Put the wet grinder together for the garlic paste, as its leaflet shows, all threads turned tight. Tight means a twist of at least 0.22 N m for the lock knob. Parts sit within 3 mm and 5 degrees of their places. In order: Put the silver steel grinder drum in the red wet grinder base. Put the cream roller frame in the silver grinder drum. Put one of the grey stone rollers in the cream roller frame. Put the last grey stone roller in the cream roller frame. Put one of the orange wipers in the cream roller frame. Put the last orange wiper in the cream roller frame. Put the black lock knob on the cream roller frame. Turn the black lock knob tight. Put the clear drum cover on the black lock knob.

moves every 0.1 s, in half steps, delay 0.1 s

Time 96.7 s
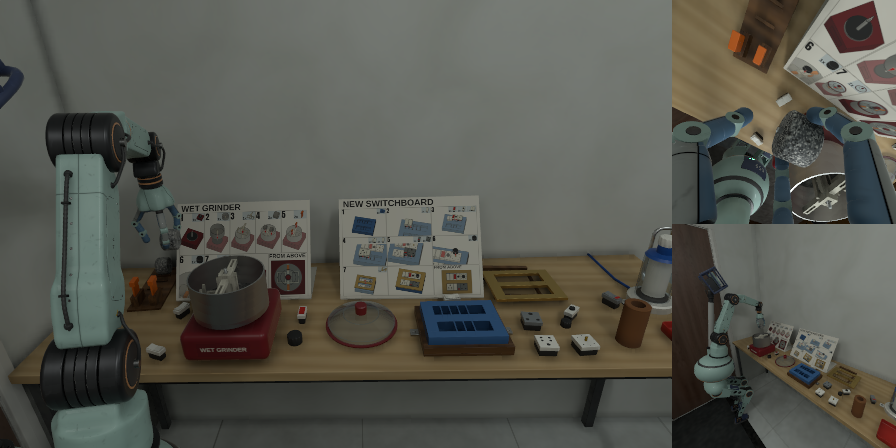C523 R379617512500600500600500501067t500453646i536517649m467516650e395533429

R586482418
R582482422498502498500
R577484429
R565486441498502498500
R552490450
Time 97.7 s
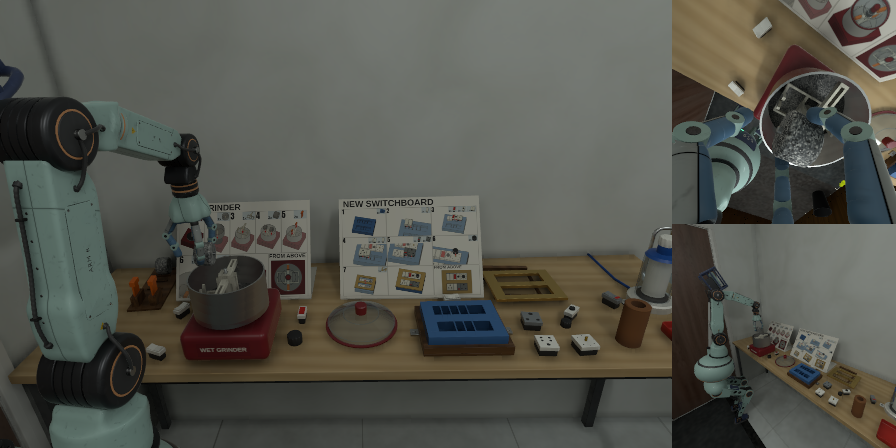C523 R410613482499600500600501498067t500453646i536517649m467516650e398524400

R500500500500502498500
hold
hold
hold
R498504500
R496512501
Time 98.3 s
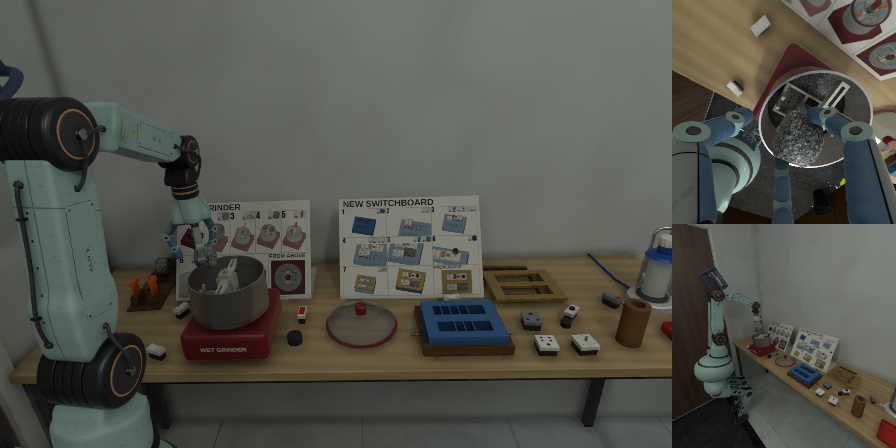C523 R411614482500600500600500497067t500453646i536517649m467516650e398524400

R496522501500502500500
R498528498
R500532498
R500532500
R504532499
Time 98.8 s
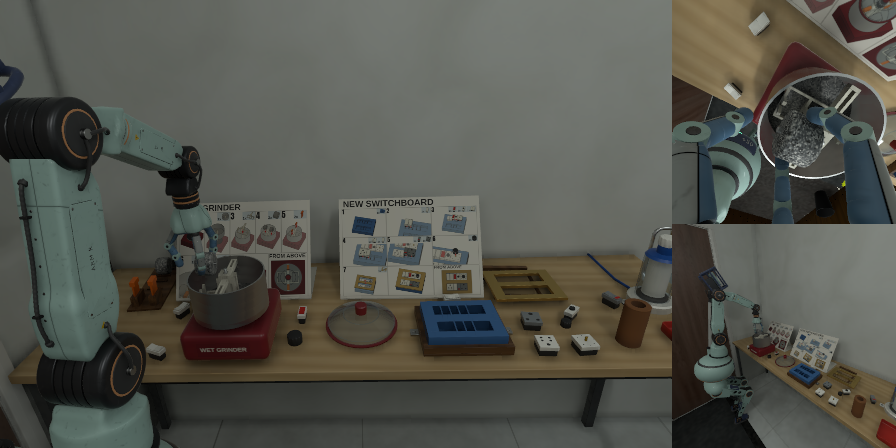C523 R410621482500600500600500496067t500453646i536517649m467516650e399525403

R508530499
R506528499
R502528500
R500528500
R500530498
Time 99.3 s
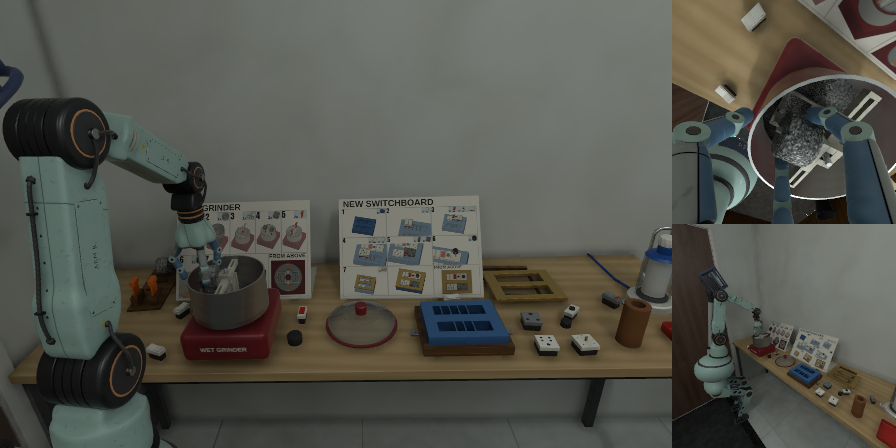C523 R411629482500600500600500496066t500453646i536516649m467516650e399526407

R500534498
R498532500
R498528500
R500522500
R500514498
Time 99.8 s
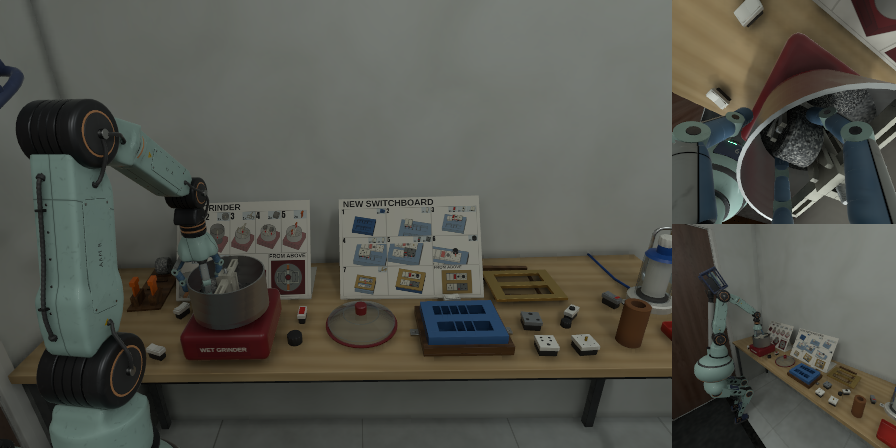C523 R411638482500600499600500496066t500453646i536516649m467516650e400527412

R500508498
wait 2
R500500500i493499499m507499499
Ri498500500m502500500
R500498500t500499500i501501500m499501500
Rt500496500i503502500m497502500
R500494500t500494500i504503499m496503499
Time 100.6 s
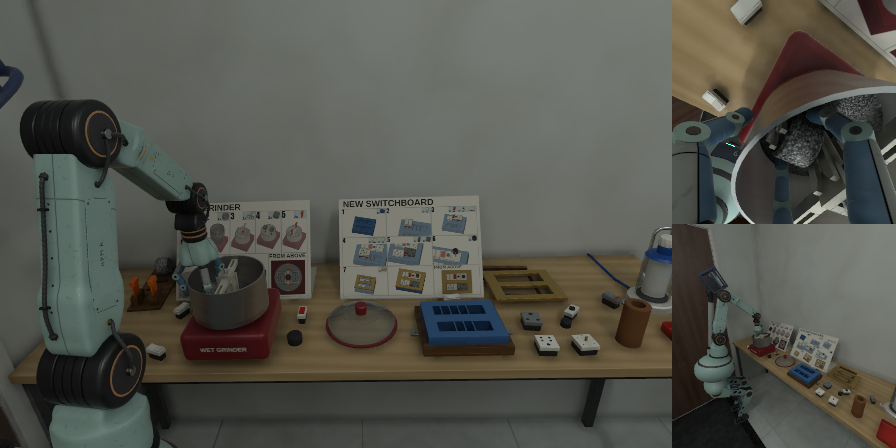C523 R411641482500600500600500496068t500453646i537517650m466516650e400527413

R500486500i509508497m488509497
R500470500t500500501i505506497m493507497
R500450500t500505500i502504498m497505498
R500424502t500506500i498501499
R500406502t500504500m502500500
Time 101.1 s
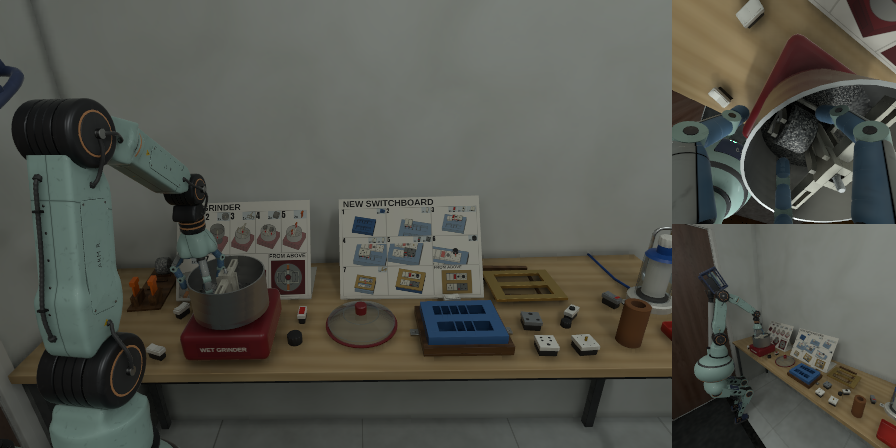C523 R411634482500600500600500496083t500449647i543523647m457524647e400526409

R497404505i498500500
R489416508500500500500
R472444518502498500500
R454472531
R434496545504498501500
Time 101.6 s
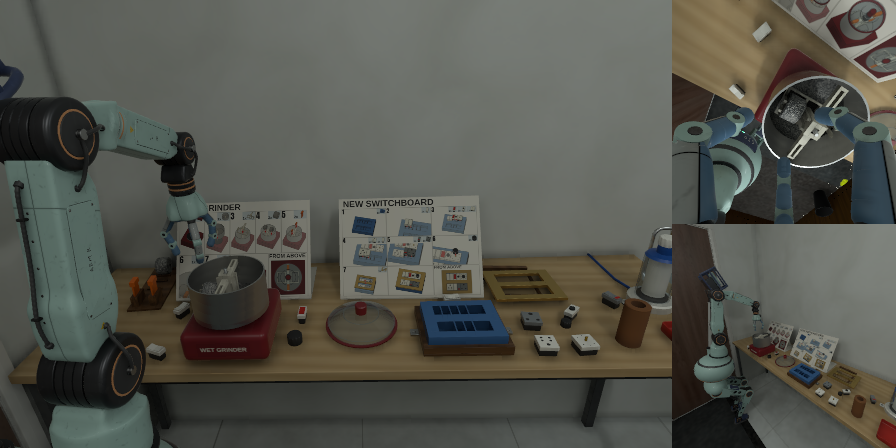C523 R408611483500600501600500497078t500453647i541524647m459524647e399524400

R415512556506498501500
R404520562508496501500
R402522564508496501500
R400522566508496501500
R400522566508496503500
